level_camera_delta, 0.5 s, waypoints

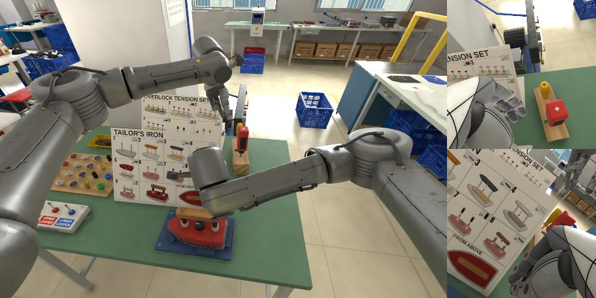R -40 500 401, -2 100 1, 12 -1 99, 0, tips 18 44 134, 26 55 136, 7 53 134, -11 45 65. L 13 376 633, 32 90 -29, 22 -37 -90, 61, tips 12 -12 134, 26 -89 135, 7 -89 135, -11 -44 71. Base. Head 8 40. Camera 693, 0 65 76, 100 0 0

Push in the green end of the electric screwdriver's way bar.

R499500500t500504499i499498499m500499500r500500500 L510628510484478486501t501500500i500500500m500500500r500500500
